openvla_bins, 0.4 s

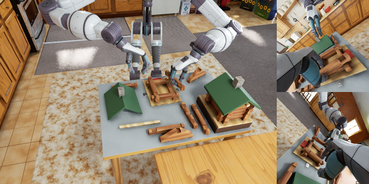R -2 -122 1061, 9 91 41, 99 -11 3, 36, tips 21 29 153, 30 86 155, 5 86 155. L 231 -67 1107, -3 81 59, 93 -20 32, 18, tips 22 -39 153, 29 -77 154, 5 -77 154. Base. Camera 823, 0 -72 -69

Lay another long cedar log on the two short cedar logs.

128 128 128 128 128 128 78 128 128 128 128 128 128 128 128 128 111 138 129 128 151 149 6 128 128 128 128 128 128 128 128 128 128 128 128
